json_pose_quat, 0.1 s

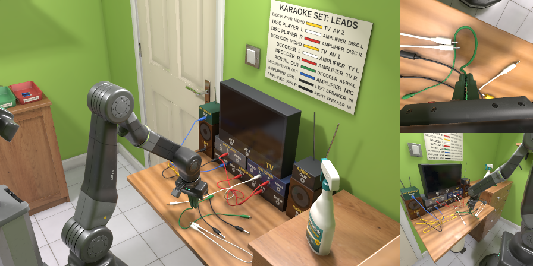R 472 -77 852, 18 4 -98, -19 98 0, 3. Base. Camera -393 -850 1822, 66 57 -49, 65 -76 -1
{"arm": {"position": [0.472, -0.077, 0.852], "rotation": [0.090, -0.096, 0.991, 0.010], "gripper": 0.003}, "base": [0.000, 0.000, 0.000]}

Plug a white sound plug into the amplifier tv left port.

{"arm": {"position": [0.458, -0.077, 0.878], "rotation": [0.118, -0.135, 0.984, 0.018], "gripper": 0.000}}
